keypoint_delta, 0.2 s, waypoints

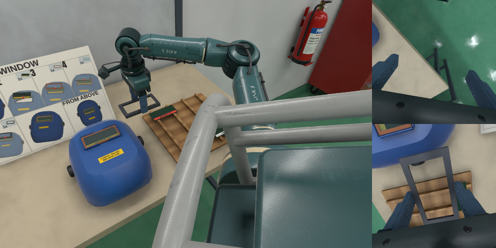R -148 486 596, 0 100 1, -54 -1 84, 64. L -273 281 48, 0 100 0, -31 0 -95, 110. Base. Camera 646, 1 70 72, 100 -1 0

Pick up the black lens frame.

R432505431492500514509501485 L500500500 B500500500
